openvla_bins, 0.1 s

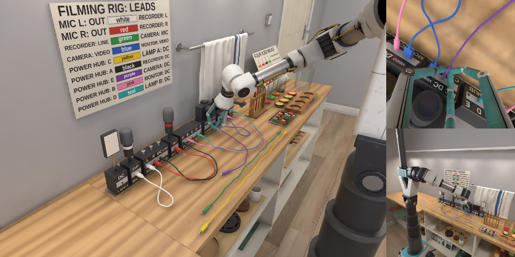R 101 -6 1226, -21 69 70, -59 48 -65, 4, tips 0 -17 198, 5 1 199, -3 1 199. Base. Camera 600, 0 -89 -46

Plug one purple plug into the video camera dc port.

128 127 128 129 127 129 21 128 128 128 128 128 128 128 128 128 128 128 128
